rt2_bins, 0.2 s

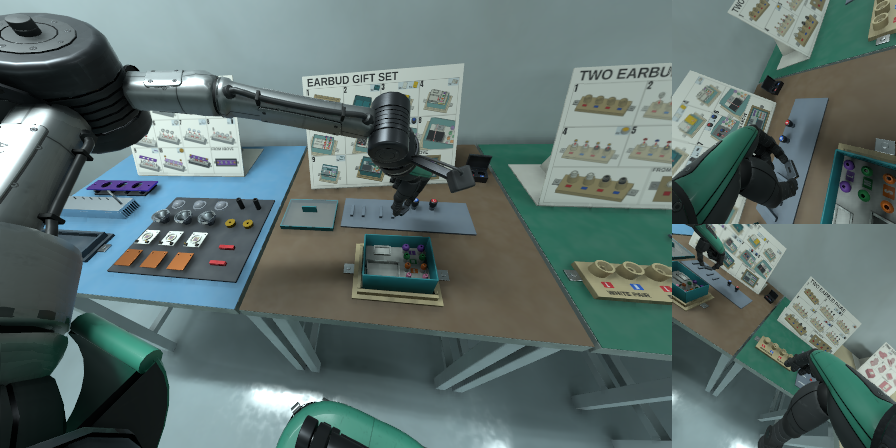R 302 -422 235, 0 0 -100, 98 21 0, 96, tips 15 -12 123, 21 106 124, 4 106 125, -13 107 122, -28 104 102. L 541 51 97, 1 15 -99, -90 43 5, 13, tips 15 -27 125, 15 -66 125, 7 -44 69, -10 -41 61, -21 -40 55. Base. Camera 171 32 422, 62 30 -72, 36 -93 -8

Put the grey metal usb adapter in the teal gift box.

0 128 128 128 128 128 128 0 128 128 128 128 128 128 128 128 128 128 128 128 128 128 128 119 131 128 128 128 100 255 128 128 128 128 128 128 128 128 128 128 128 128 128 128 128 128 128 128
